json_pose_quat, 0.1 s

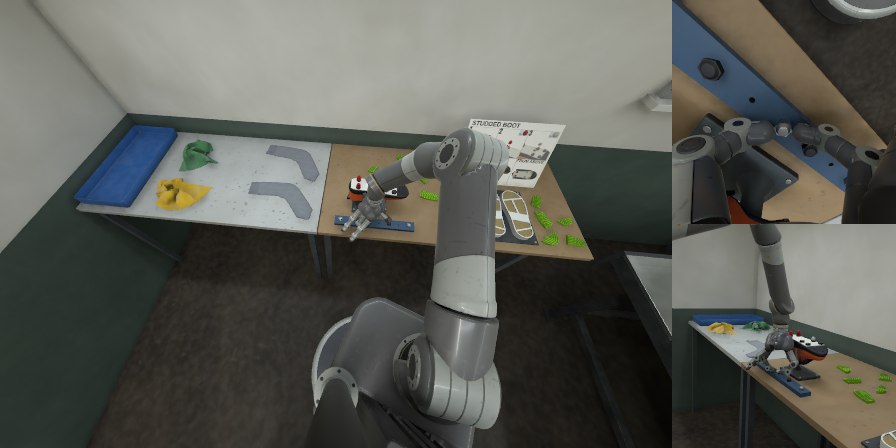R 549 292 18, 0 0 -100, -88 48 0, 19, tips 0 -22 157, 30 124 157, 0 19 159, -30 124 158. Camera -1 186 934, 45 23 -87, 45 -89 0
{"arm": {"position": [0.549, 0.292, 0.018], "rotation": [0.002, -0.511, 0.859, 0.000], "gripper": 0.019, "thumb": [0.000, -0.022, 0.157], "index": [0.030, 0.124, 0.157], "middle": [0.000, 0.019, 0.159], "ring": [-0.030, 0.124, 0.158]}}

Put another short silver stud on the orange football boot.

{"arm": {"position": [0.548, 0.292, 0.014], "rotation": [0.000, -0.512, 0.859, 0.001], "gripper": 0.018, "thumb": [0.000, -0.025, 0.158], "index": [0.030, 0.125, 0.157], "middle": [0.000, 0.016, 0.160], "ring": [-0.030, 0.125, 0.157]}}
